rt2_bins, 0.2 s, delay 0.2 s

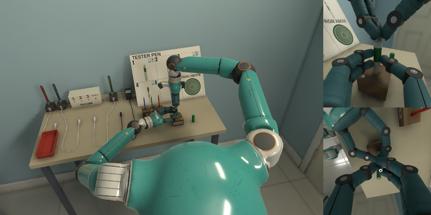R 565 -55 126, 1 -1 -100, 98 -18 1, 0, tips 0 -7 145, 12 5 145, -12 9 147. L 568 -51 72, 34 -94 -5, -94 -34 0, 8, tips 0 13 145, 12 -12 146, -12 -12 146. Base. Camera -361 136 863, 78 -10 -62, -17 -98 -6

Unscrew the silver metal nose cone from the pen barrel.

0 128 127 128 128 129 187 255 128 128 128 128 128 128 128 128 128 128 128 128 128 128 128 255 128 128 128 128 128 128 128 128 128 128 128 128
